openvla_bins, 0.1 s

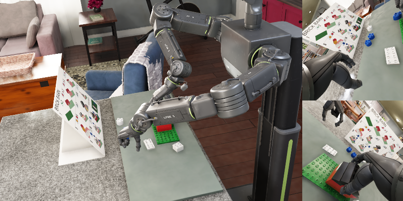R 48 42 1414, 10 86 50, -98 16 -9, 73, tips 13 -4 104, 20 81 105, 6 82 105, -8 34 53, -18 33 49. L -75 176 1239, 9 86 50, 83 22 -52, 44, tips 13 -11 105, 20 -67 105, 5 -68 105, -8 -34 55, -18 -33 50. Base. Camera 853, -9 -86 -50

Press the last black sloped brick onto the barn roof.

127 121 126 128 128 128 212 128 130 128 128 127 128 128 126 128 128 128 128 128 128 128 128 128 128 128 128 128 142 128 128 128 128 128 128 128 128 128 128 128 128 128 128 128 128 128 128
